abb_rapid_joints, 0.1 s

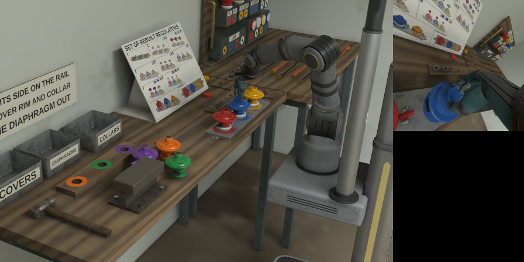R joints 84 -24 62 127 1 33 35, 406 -143 89, 1 0 -100, 58 -81 0, 26, tips 13 20 104, 20 60 105, 5 58 105. Torso joints 405. Base. Camera -262 1677 850, 38 -82 -42, -90 -43 4
MoveAbsJ [84.3,-23.7,61.6,127.2,0.9,32.9,35.1], vmax, fine, tool0;
g_MoveTo 26.2;
Set_thumb [12.7,20.0,104.1];
Set_index [20.2,59.6,105.2];
Set_middle [5.2,58.0,104.6];
Set_torso [405.0];
Set_base [0.0,0.0,0.0];

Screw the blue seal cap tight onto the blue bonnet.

MoveAbsJ [107.4,-38.0,82.8,116.1,4.9,52.5,64.9], vmax, fine, tool0;
g_MoveTo 11.3;
Set_thumb [16.1,39.1,98.9];
Set_index [19.0,51.0,103.3];
Set_middle [4.9,49.5,101.8];
